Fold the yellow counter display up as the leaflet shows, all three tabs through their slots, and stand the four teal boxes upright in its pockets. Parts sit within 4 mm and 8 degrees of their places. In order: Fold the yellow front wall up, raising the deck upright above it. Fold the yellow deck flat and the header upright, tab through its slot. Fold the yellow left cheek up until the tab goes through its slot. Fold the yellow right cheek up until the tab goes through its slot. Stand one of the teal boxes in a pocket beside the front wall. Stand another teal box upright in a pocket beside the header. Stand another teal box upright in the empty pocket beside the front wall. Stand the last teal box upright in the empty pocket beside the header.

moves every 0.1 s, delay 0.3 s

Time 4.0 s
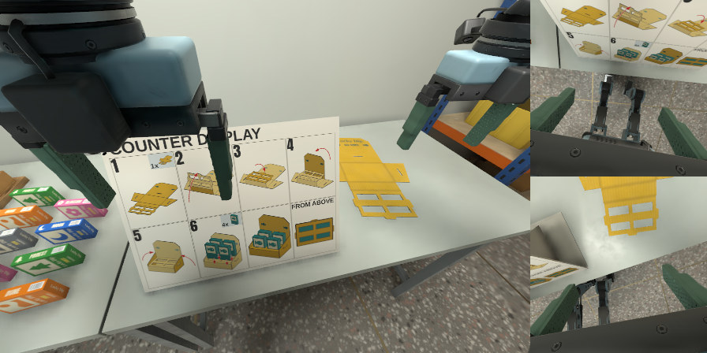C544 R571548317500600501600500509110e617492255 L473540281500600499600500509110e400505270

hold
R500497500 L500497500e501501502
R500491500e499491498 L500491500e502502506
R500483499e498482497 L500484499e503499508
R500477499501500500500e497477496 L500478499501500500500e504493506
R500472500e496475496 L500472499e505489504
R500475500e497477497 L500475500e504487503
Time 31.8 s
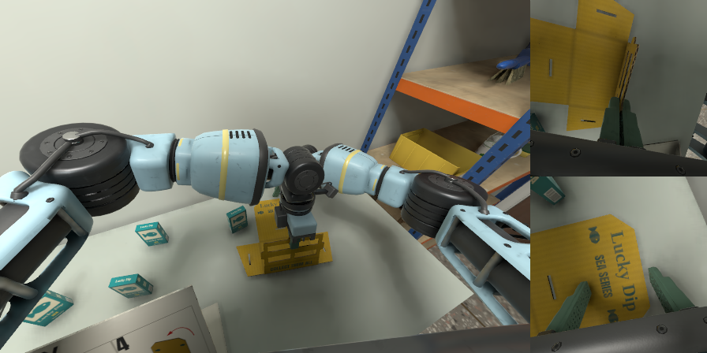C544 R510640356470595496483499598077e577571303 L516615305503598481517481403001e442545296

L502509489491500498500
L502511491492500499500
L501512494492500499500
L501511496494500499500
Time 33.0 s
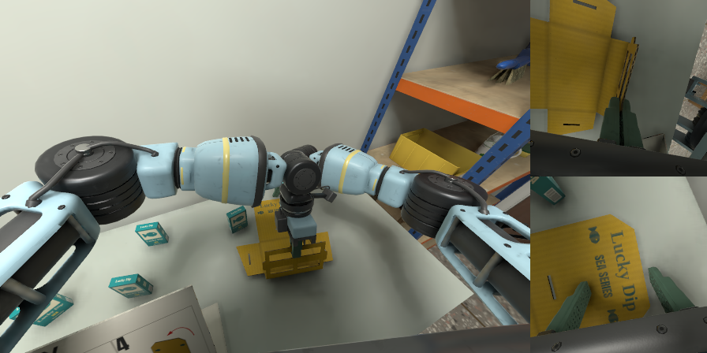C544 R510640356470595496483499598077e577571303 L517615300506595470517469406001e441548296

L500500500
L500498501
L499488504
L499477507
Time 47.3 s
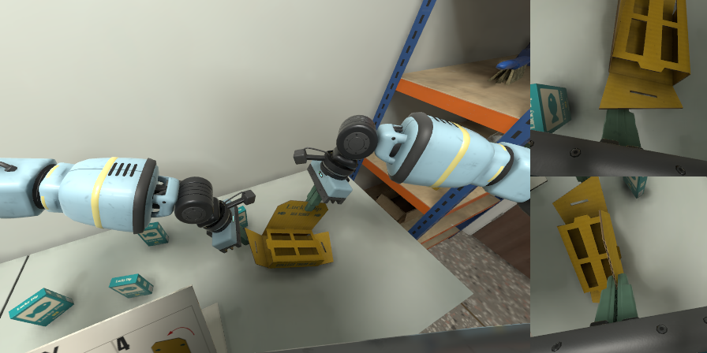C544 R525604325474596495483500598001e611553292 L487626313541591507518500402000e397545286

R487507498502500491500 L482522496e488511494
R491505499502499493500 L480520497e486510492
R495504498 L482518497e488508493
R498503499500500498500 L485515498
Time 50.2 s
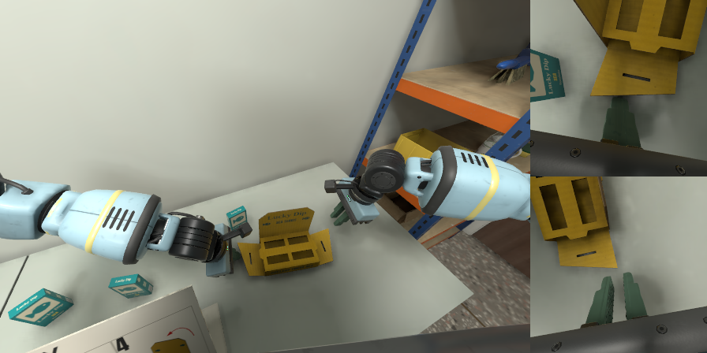C544 R551624328479597510482486597014e624557280 L478639308526593525517521404000e397551286

R499513492502500504500
R499508495
hold
hold
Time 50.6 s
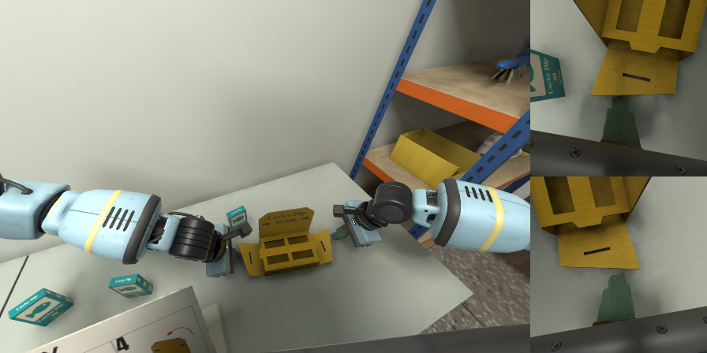C544 R552636322469594514483480596000e629563272 L478639308526593525517521404000e397551286

hold
R495504498e497499504 L505503500
R490506496 L510504501500500501500
R490499497500500499500 L510498501500500502500
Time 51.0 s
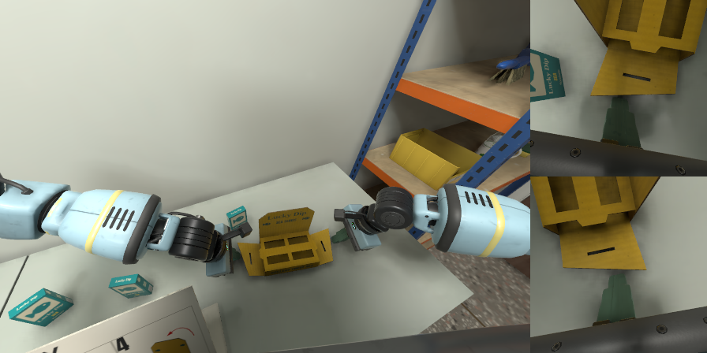C544 R552638321468594515483479596000e630563271 L478639308526593525517521404000e397551286

R492491498500501497500 L508491500499499503500
R490487498501501496500 L509488500499499504500
R490487498501501495500 L509488502499499506500e519485509
R490488499501501494500 L510488503499499506500
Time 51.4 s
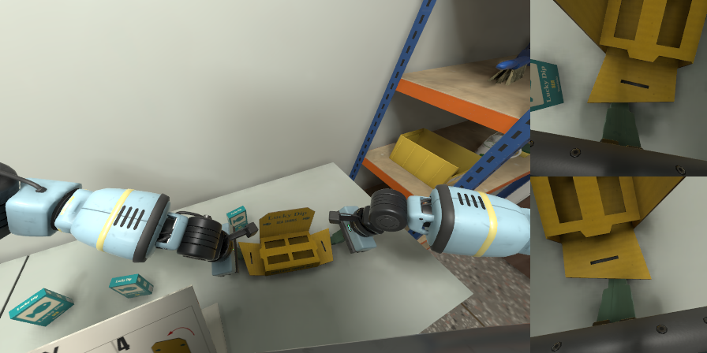C544 R549638320470594515483479596000e628564273 L481639309524594525517521404000e400551288

R489489498501501494500 L512489502499499506500
R487490498501501494500 L513490502499499505500
R486491498501501495500 L513491502499499505500
R486493498 L513494502
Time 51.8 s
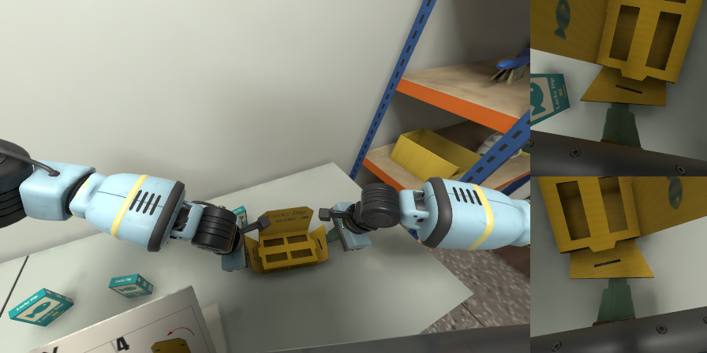C544 R544633319477596517483479596000e625563277 L485634309516596524517521404000e407546291

R488496498 L513496502
R491499498 L509499501
R493499499 L506499501
R495500499 L505500501
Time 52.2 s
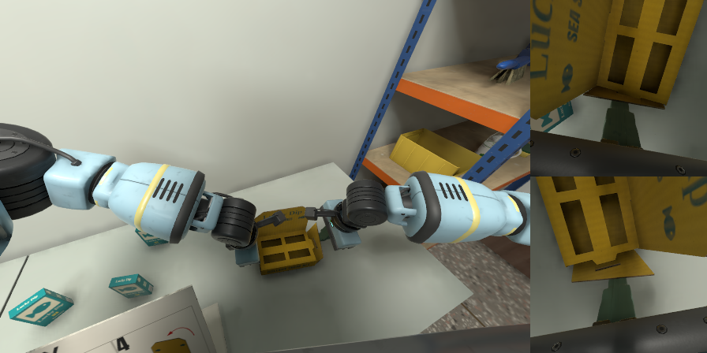C544 R538629318483597518483479596000e620562283 L490631310510597523517521404000e416543294

R496500499 L504500501
R496500499 L504500501
R495500499 L505499501
R494500499 L506499500
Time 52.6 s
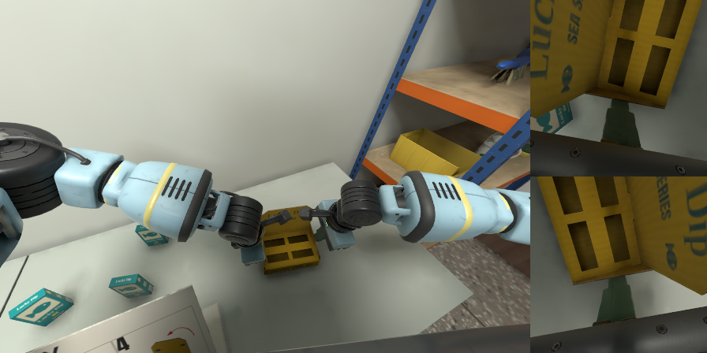C544 R536629318483597519483479596000e618563285 L493630311510597523517521404000e419543294

hold
hold
R500499500 L499498499
R506497501 L492495498
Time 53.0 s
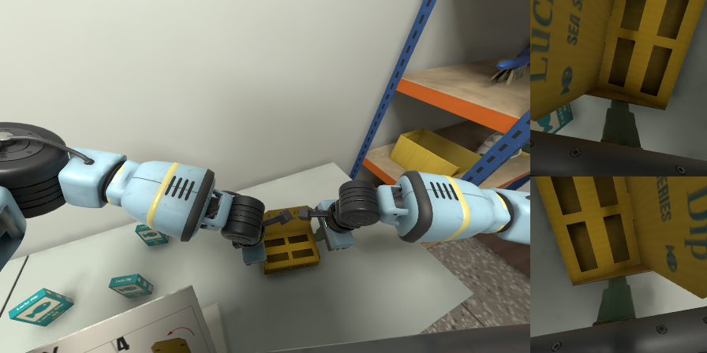C544 R536629318485597519484479596000e617563285 L493630311508597523517521404000e420543294

R511488501 L487485498e484486495
R511479502500500501510 L488474498500499499510e485479494
R509474507500502501506 L488467496499493499508e485477493
R506475514499505501505e502485501 L488467493498487499513
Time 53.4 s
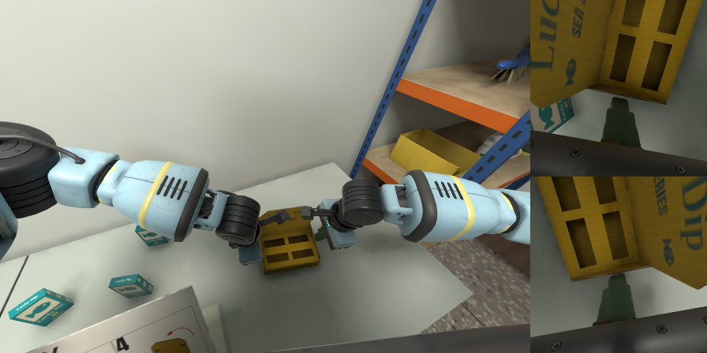C544 R538628318483597518483479596000e618563284 L491629310510597523517521404000e417543294

R501482524498510502500 L490472493498484498500
R495491532498514503518 L492478494498482498509
R489498534498516503500 L493484494498482498500
R483499534499517503509 L492484494498482498507
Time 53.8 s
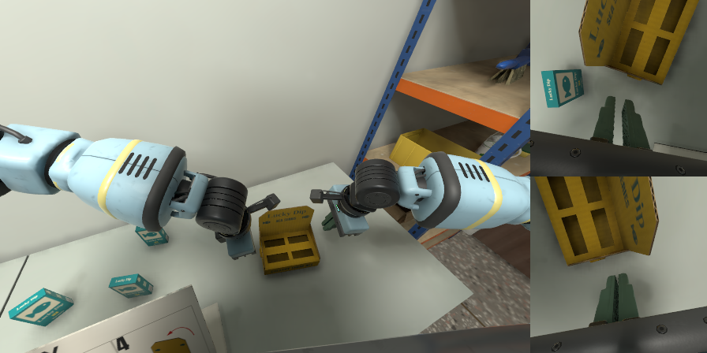C544 R541617323483597519489479597010e621557283 L486615308509597523530519406013e411534291

R476499530499517504500 L491485494498482498500
R469498526499517504509 L489487494498482498507
R461496521499517504500e465501522 L486489495498482498500
R455496518498518504509e459500523 L482491496498481498507
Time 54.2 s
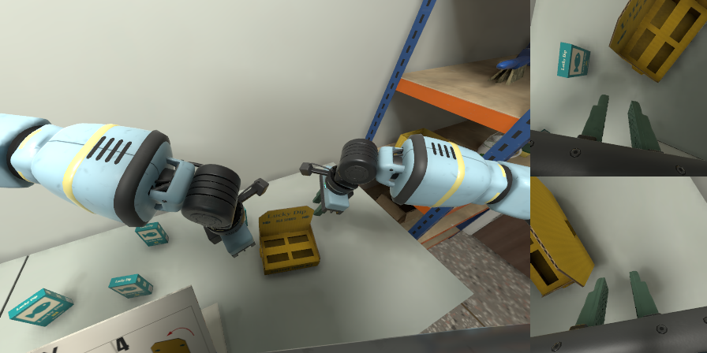C544 R535616337482596520514482597030e614557289 L483607305506597522554515418027e407529289

R452496515498518504500e456501521 L477495498498481498500e483494490
R451497511499517504509e455502518 L473498500498482498507
R451497506499517504500 L467502501498483498500
R452499500499517504510 L460506502498482499507
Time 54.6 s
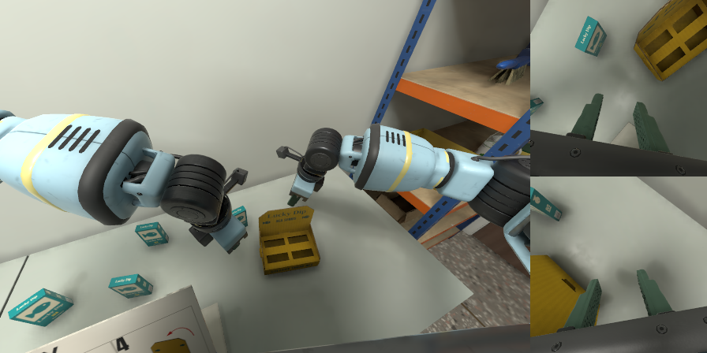C544 R518615346482596521540487591048e599558298 L476603303503598520576511436041e402527286

R455501493499517504500 L454510503498482499500
R459502486498517504508 L452512503498482498507
R463504479498517504500 L451513500498482498500e464509470
R467506476499516503504 L452513495498482498507
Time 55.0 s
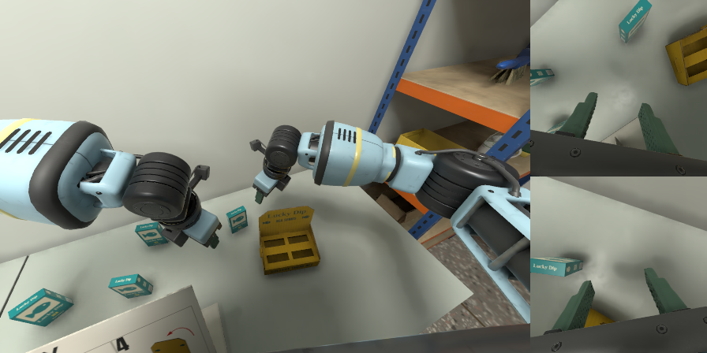C544 R497614347482595524562492578067e580560305 L461604304500598518590508458055e391528279

R475505479499513503500e480503500 L454513489498482498500
R483504485499509502500 L457513482498482498507
R490502492500505502500 L460512476498482499500
R494502494500503501500 L464513472498483499503
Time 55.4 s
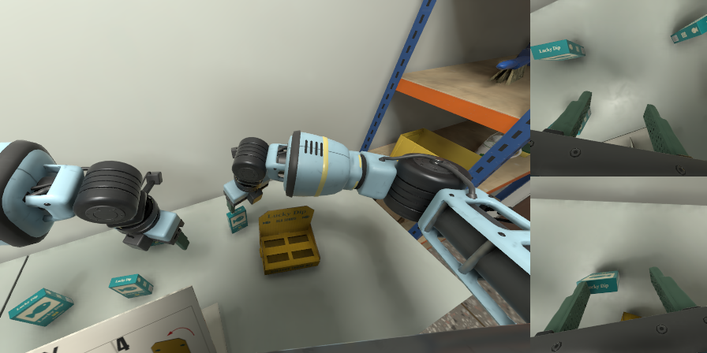C544 R481616338483595526579497561079e567563306 L440610303499599515599503484069e375532267

L473510475499487499500
L480507481499491499500
L488504489499494500500
L493502495499497500500
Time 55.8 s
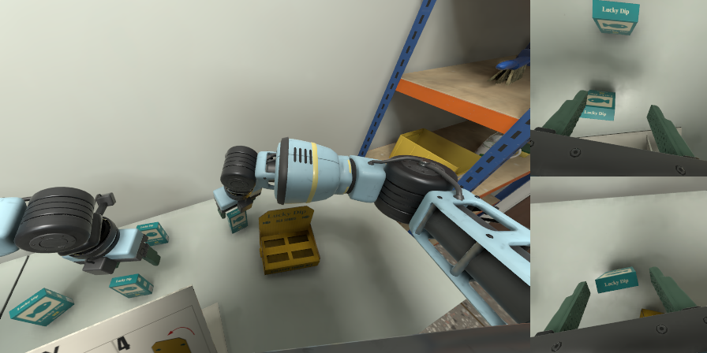C544 R477617335483595527584499555079e562564306 L423616292498599512600500509079e362539249

L497501498
hold
L501500500500500500500
hold
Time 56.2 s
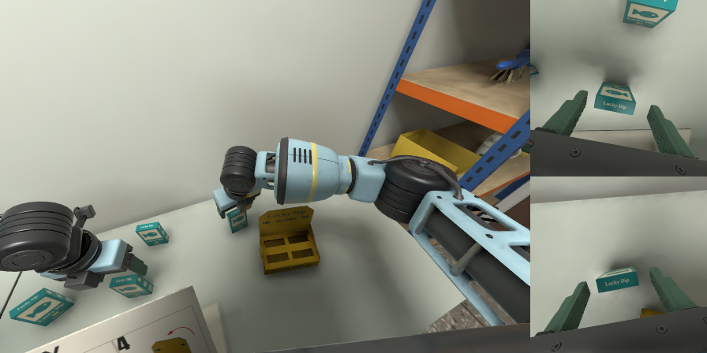C544 R477617335483595527584499555079e562564306 L418617288498599510599500517079e358542241

R500501500499500500491 L500500500500500500497
R499508499499501500500 L500502499497500500500
R497515498499501500494 L500505498494499499493
R498517498 L500511497493499499500
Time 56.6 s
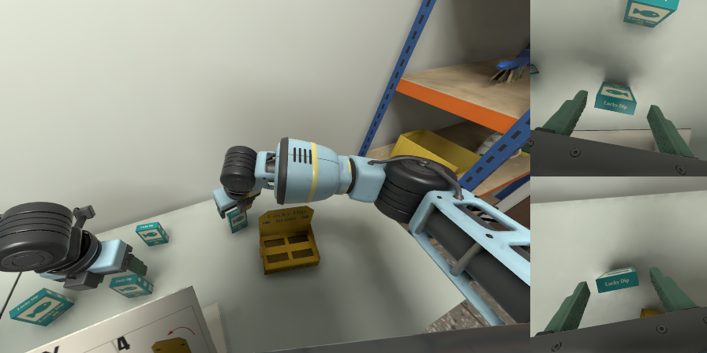C544 R477617335483595526584499555079e562564306 L419617288498599510599500517079e358542240

R499514499 L500516497494500499497e503500509
L500516498496500499500
R500502500 L500512499
L500506500
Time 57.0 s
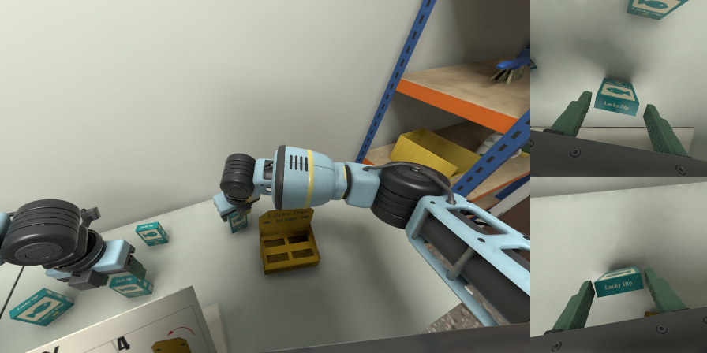C544 R477623334484595525584500554066e561567305 L419621286499600502598500518066e359542242

hold
hold
hold
R500500500500501500488 L500500500500500500488
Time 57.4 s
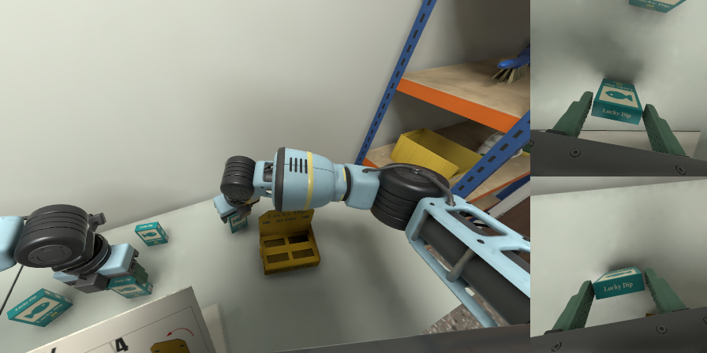C544 R477623334484595525584500554066e561567305 L419624286500600500598500518066e360542244

hold
hold
hold
R500495500 L500496500
R501487500 L501488500
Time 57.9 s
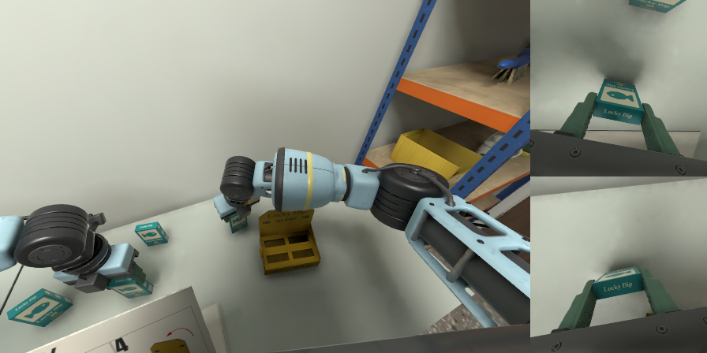C544 R477623334484595526585500553056e561567305 L419624286500600500598500518056e360542244

R507479501e509486502 L507481501
R517473502e518483502 L517477504
R528471504e528483501 L529478506
R538474505e537487499 L540482508
R545477507e542488497 L547484510
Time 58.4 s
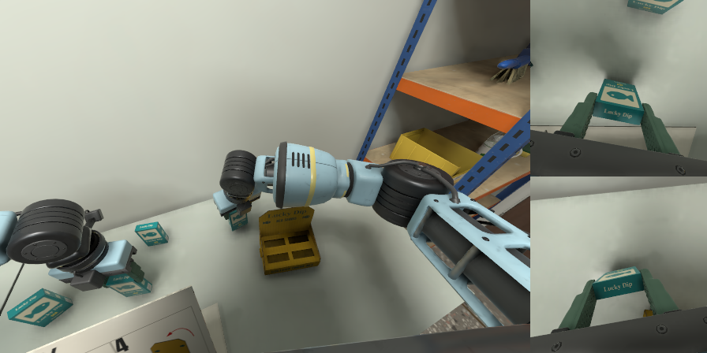C544 R478618334484595526585500553056e563565305 L420620286500600500598500518056e360541244

R548482507e545491493 L549485511
R548486507e543492490 L549487511
R548488508e541493488 L549489511
R549491507e542495485 L549491510
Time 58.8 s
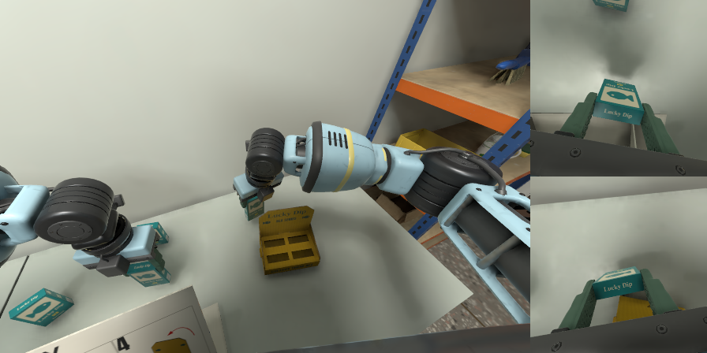C544 R493607337484595526585500553056e577559305 L435612290500600500598500518056e369535259

R550493507e542496482 L549491511
R550493504e540496480 L549491512
R551495500e541497476 L550493512
R548498491e540497473 L549494511
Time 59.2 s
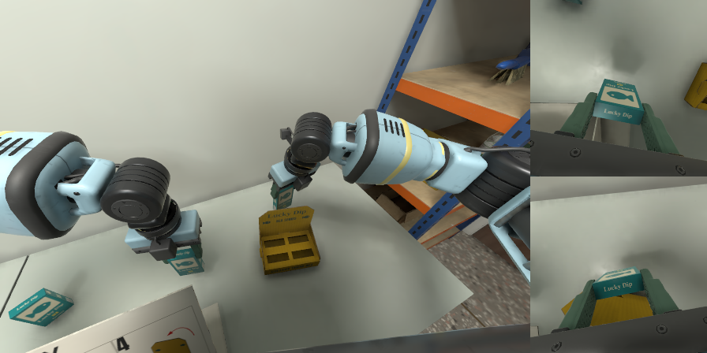C544 R514602340484595526585500553056e596556300 L457607295500600500598500518056e386530276

R545500480 L550495511
R539503470 L550497510
R532504464 L550498509
R523504466 L547502508
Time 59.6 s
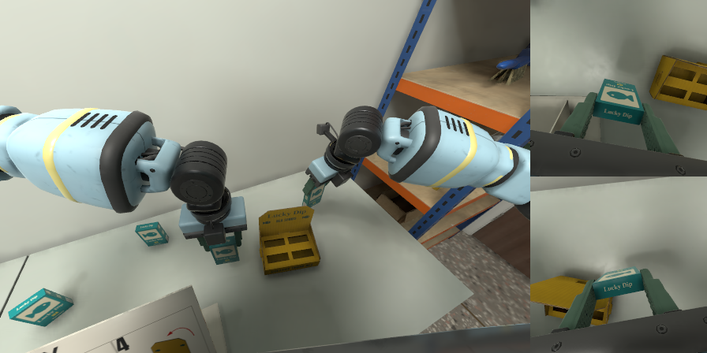C544 R536599339484595526585500553056e613554290 L478603300500600500598501518056e405528288

R516504473 L541509506500501499500e540507507
R510503483499500500500 L528515504
R506502490 L514520502
R503501495 L504519501
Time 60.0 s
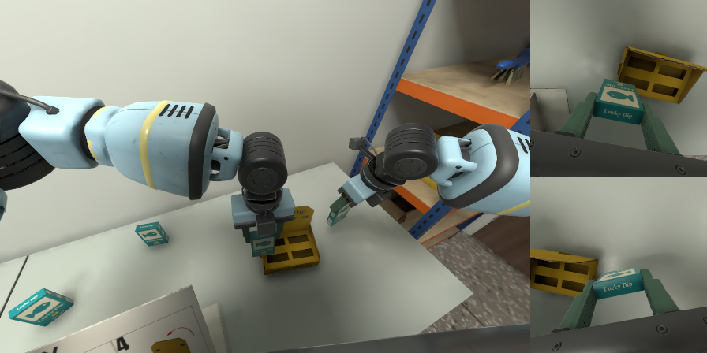C544 R550601326484595526585500553056e627554276 L499603304499600500598501518056e426530294

L501512501
L500506500
hold
hold
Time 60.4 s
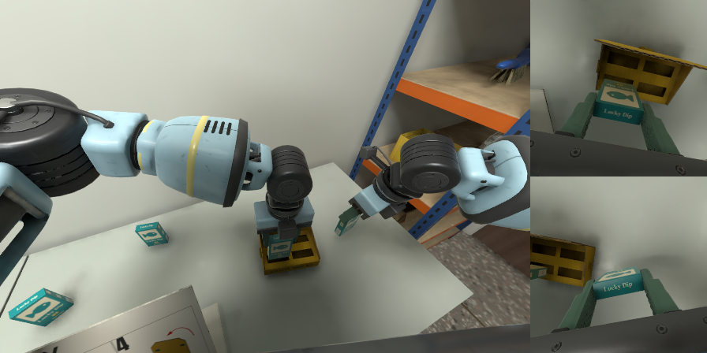C544 R553602320484595526585500553056e631554271 L507610305500600499599500517056e434534295

hold
L499505500501500500500
L499509499502500501500
L499511499
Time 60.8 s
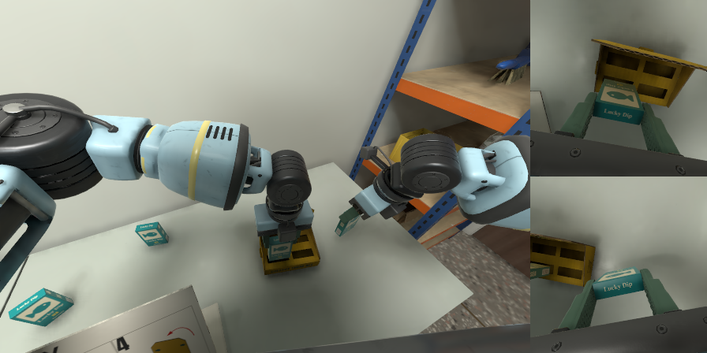C544 R553602320484595526585500553056e631554271 L507612305500600500599500517056e434535296

L500511500
L500517500
L500521500
L500519500
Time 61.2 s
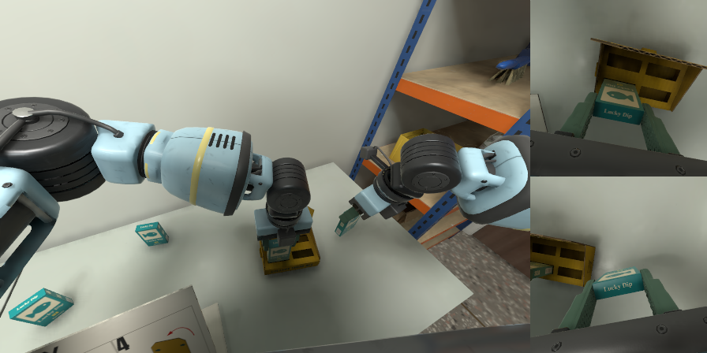C544 R553602320484595526585500553056e631554272 L507616305499600501599500517056e435536296

L500513500e503504500
L500507500
hold
hold
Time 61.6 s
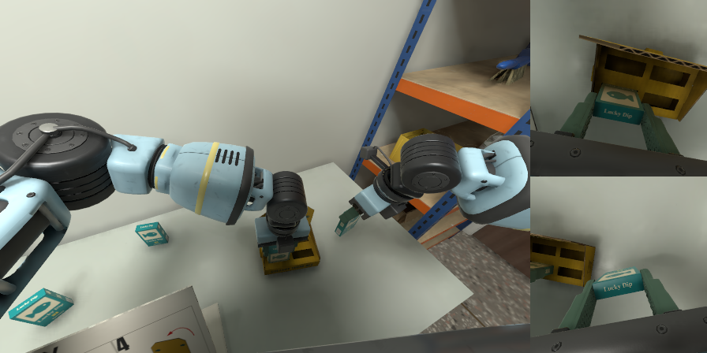C544 R553602320484595525585500553056e631554272 L507623305499600501599500517056e436541296

hold
L500501500500500500505
hold
hold
hold
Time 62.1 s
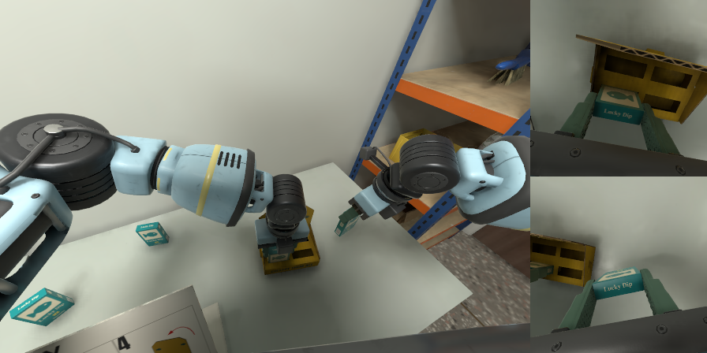C544 R553602321484595525585500553056e631554272 L507625305499600501599500517056e436542296

R498500499 L500498499
R492498497500502500500 L500490498
R483495494500504500500 L498480498
R472491491500507500500 L494474497500498500500
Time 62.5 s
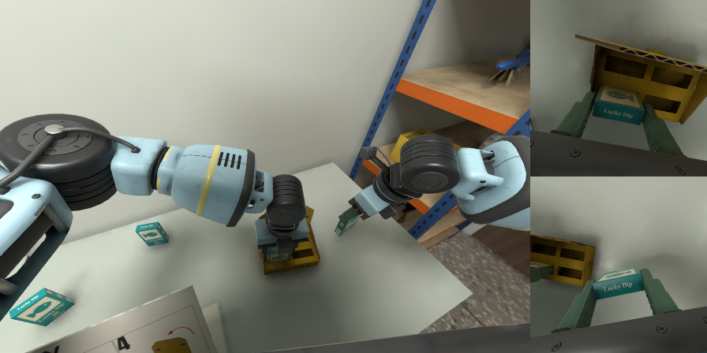C544 R553602321484595526585500553056e631554272 L507625305499600501599500517061e436542296

R464489488500510500500 L488474495500496500504
R465488489501512499500e471496532 L475480495500491500500
R471490493501513499500e471494529 L461488495500487500506e462486494
R474499501500514500500 L451492495499484500500e454487490
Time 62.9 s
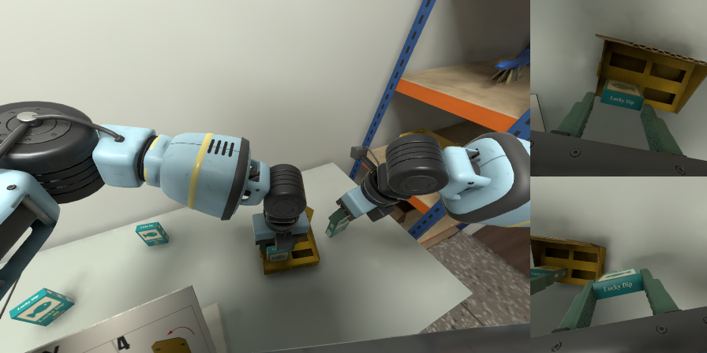C544 R544600317486595527589500546056e626555277 L505616304499600502598500519061e434538296

R474509508500514500500 L447492494499483500500e450490486
R473519511500512500500 L446493494499484500500e448492482
R474525510500510500500 L446495493500486500503e448494478
R484525506500506500500 L447496491500489500500e449495474
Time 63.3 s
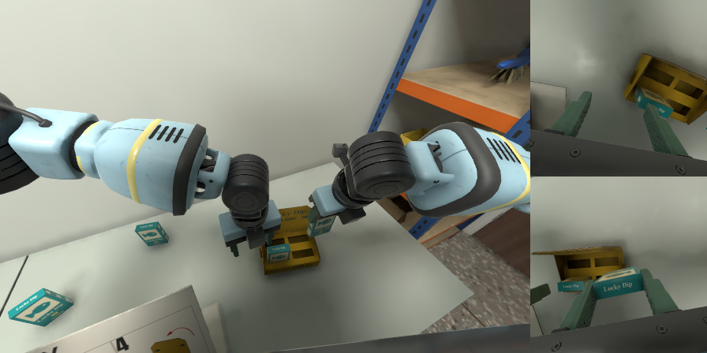C544 R531597316492595530596500528056e614553290 L488610301499600501592500538069e419531293

R494522503 L446496490500492500500e451497470
R499516500 L446500489e453501467
R500508500 L447501489
R500503500 L447501488500502501500
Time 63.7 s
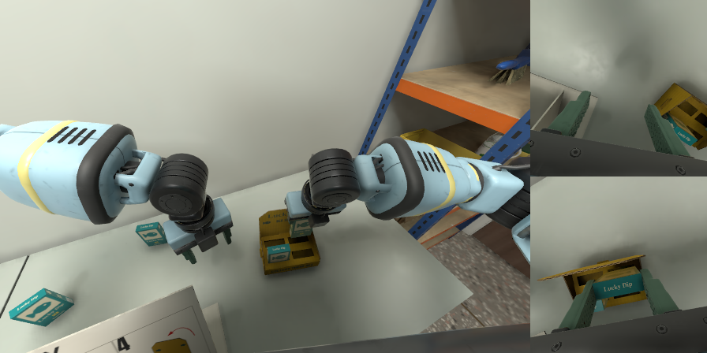C544 R523607319496595530599499516056e602558297 L465608298500600501583499555072e397528283

L447504486499503501500
L447504487
R500499500 L446505487e465511448
L446505487500498501500
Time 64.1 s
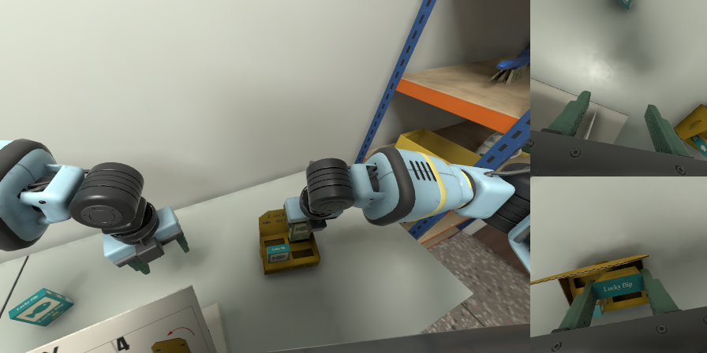C544 R523611319496595530599499516056e602561296 L442608292500600501583500555072e376530267

L447505487500495501503
L448506488500493500500
L447508489500491500503
L446508489500489500500
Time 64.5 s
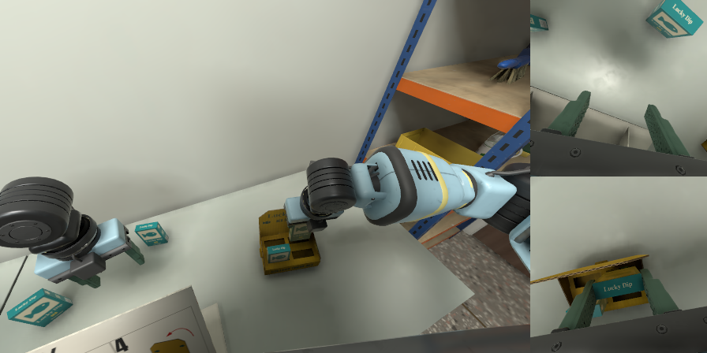C544 R523610319496595530599499516056e602561296 L419610286500600501583500556072e361535244

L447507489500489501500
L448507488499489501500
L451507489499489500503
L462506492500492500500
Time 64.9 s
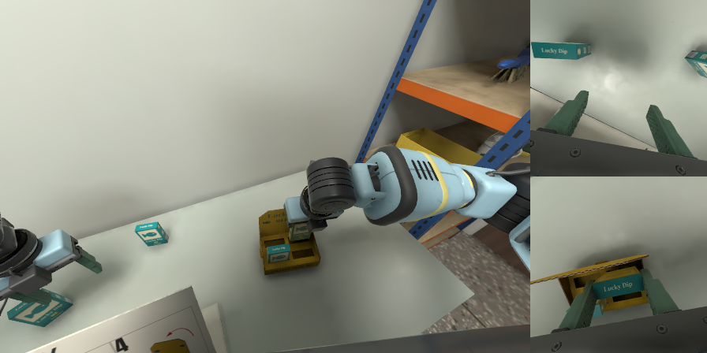C544 R523610319496595530599499516056e602560296 L396613281501600501574499567077e354545220

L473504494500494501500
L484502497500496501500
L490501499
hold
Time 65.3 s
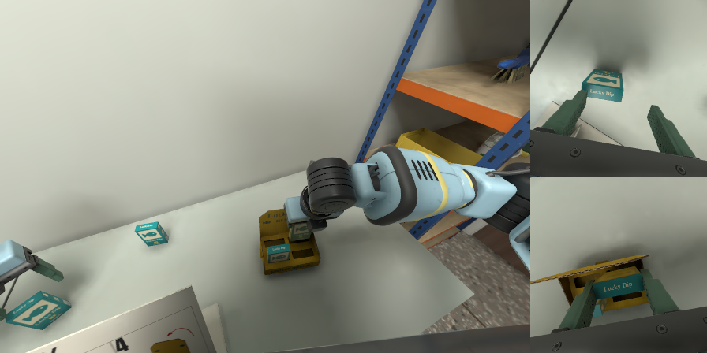C544 R523610319496595530599499516056e602561296 L377616277501600500564499577080e354552205

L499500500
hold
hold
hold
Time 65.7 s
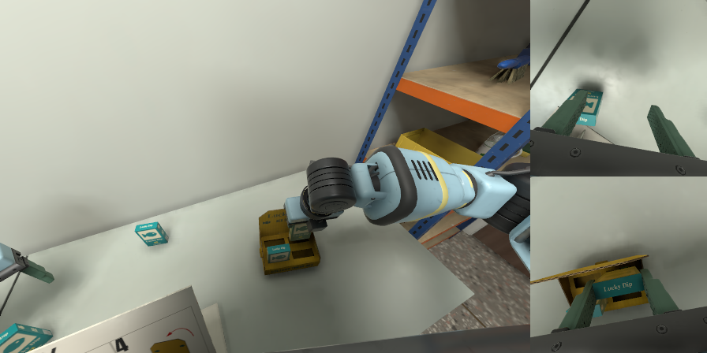C544 R523610319496595530599499516056e602561296 L374616276500600500562500578080e354552202

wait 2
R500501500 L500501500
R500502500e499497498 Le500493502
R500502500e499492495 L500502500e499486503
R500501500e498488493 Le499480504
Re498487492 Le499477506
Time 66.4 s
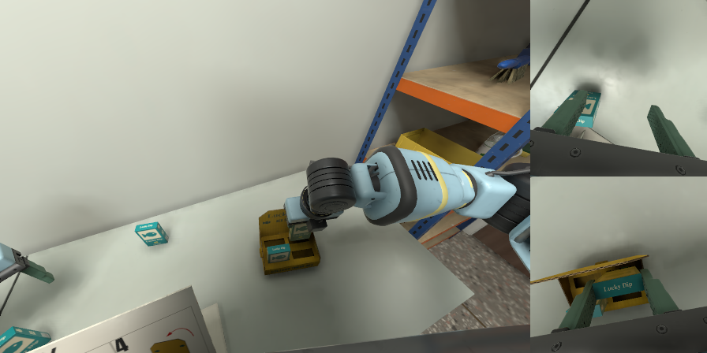C544 R523611319496595530599499516056e602561296 L374617276500600500562500578080e354552202

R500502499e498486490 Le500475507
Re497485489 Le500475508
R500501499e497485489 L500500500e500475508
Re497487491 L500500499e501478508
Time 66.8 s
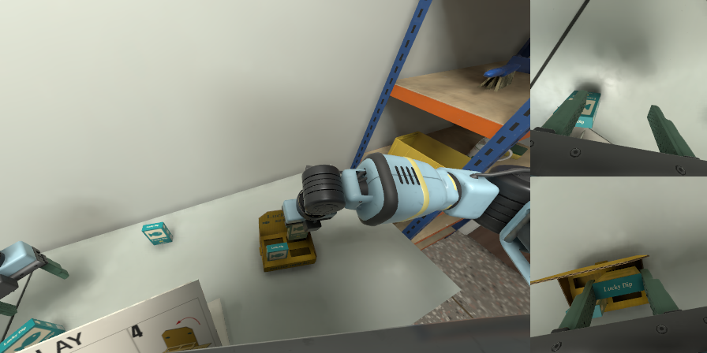C544 R522619324496595530599499516056e601564299 L373625281500600500562500578080e354553209

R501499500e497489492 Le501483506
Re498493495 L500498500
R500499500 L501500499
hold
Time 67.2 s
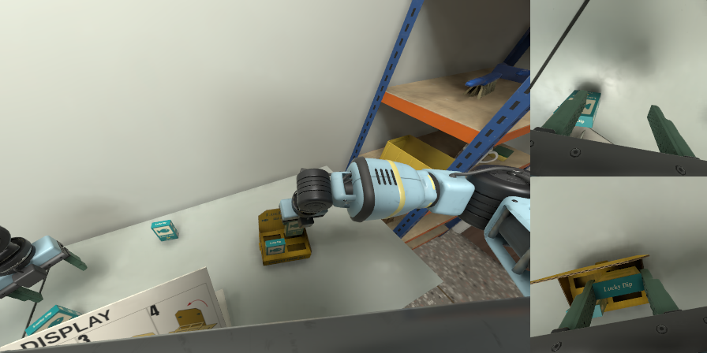C544 R521627332496595530599499516056e599566303 L372634289500600500562500578080e353551220

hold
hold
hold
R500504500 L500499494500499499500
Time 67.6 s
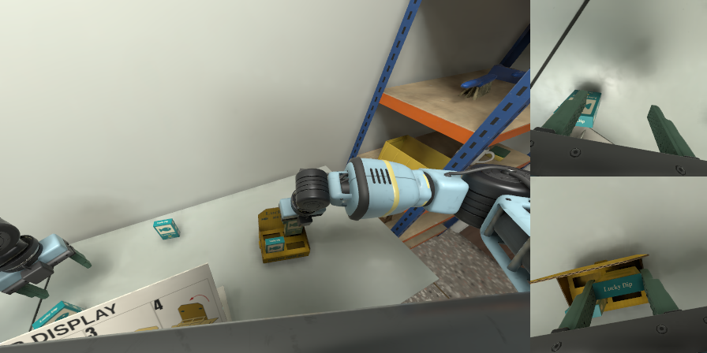C544 R521629334496595530599499516056e599566303 L372635291500600500562500578080e353550223

R500508500500501500500 L500498487499498498500
R500510500 L500498477498496497500
R500510500 L500497469497495496500e500508469
R500516500 L500498467497495495500e502506467
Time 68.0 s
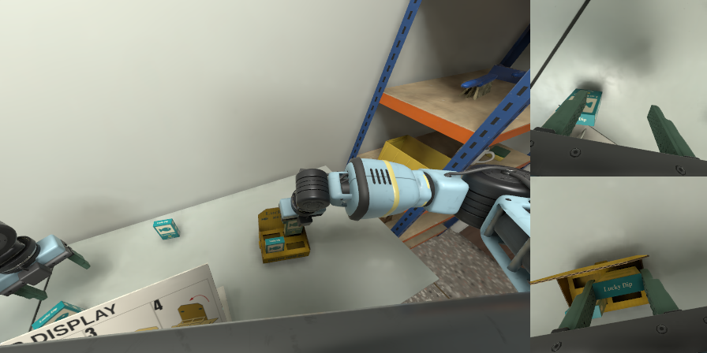C544 R521630334496595530599499516056e599566303 L372635289501600500561500579080e353550222

R500520500 L500500470497496496495
R500519500 L499507480498497497500
R500512500 L500513491499498498496
R500506501 L500517497
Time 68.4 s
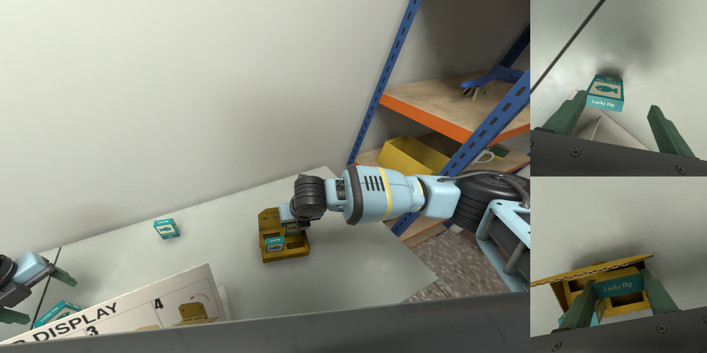C544 R521636335496595530599499515056e598569303 L373634277507600496556499583080e354554210

R500502500 L500517500
L500512501
L500507500e498497507
Le498496504
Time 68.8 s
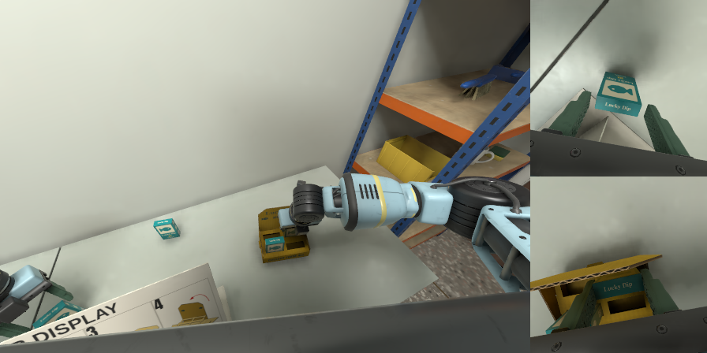C544 R521641335496595530599499515056e597573302 L373640273509599495554499584071e354554206

hold
L500500500
hold
hold
